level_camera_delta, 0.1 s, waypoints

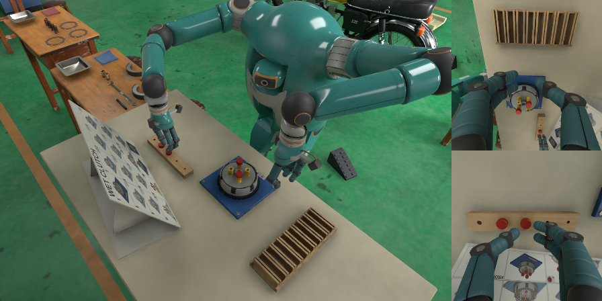R -196 777 769, 5 100 -4, 71 -6 -70, 22, tips 0 -20 146, 12 19 146, -12 19 147. L 160 643 511, 1 100 0, -76 1 -65, 27, tips 0 23 145, 12 -22 146, -12 -22 146. Base. Camera 848, 1 72 69, 100 -1 0

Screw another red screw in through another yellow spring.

R502529501500500500499i500500500m500499499 L500500500500499500501t500501500i500499500m500500500 B500500500
